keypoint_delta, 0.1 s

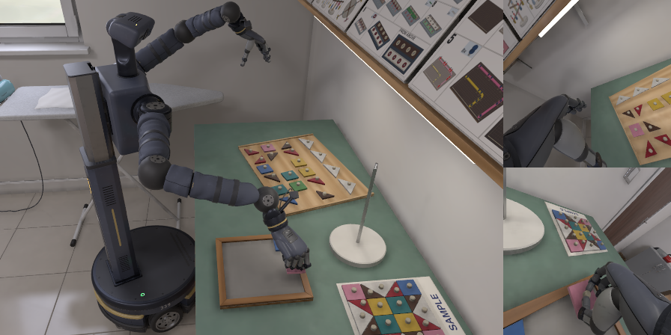R 145 870 785, 3 100 -3, 70 -4 -71, 3, tips 18 33 106, 18 57 108, 7 45 63, -10 42 56, -22 42 51. L 29 522 1547, 0 100 0, -87 0 -49, 96, tips 15 12 123, 21 -106 124, 4 -106 125, -13 -107 122, -28 -104 102. Base. Camera 1740, 1 56 83, 100 -2 0

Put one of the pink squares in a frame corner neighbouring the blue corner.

R493505470504500493497500499t500504498i501493497m500499500r500500501l501499501 L500500500
